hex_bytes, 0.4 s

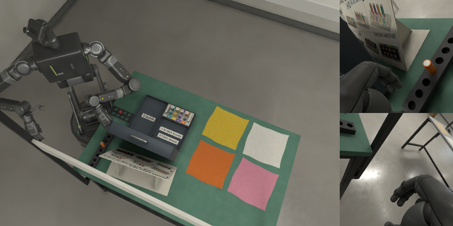R -844 1632 658, 0 100 0, 30 0 -96, 36, tips 15 21 124, 23 72 126, 6 73 126, -10 40 66, -22 39 59. L -434 1646 718, -1 100 0, -62 -1 78, 37, tips 15 -21 125, 24 -73 125, 6 -73 126, -10 -40 66, -21 -39 60. Base. Camera 2564, -1 90 45, 100 1 0

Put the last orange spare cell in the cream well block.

7FB8038038038078009F1800800800800800800800800800800800800800800800AA165D85E8157EE7E69D3800800800800800800800800800800800800800800800800800800
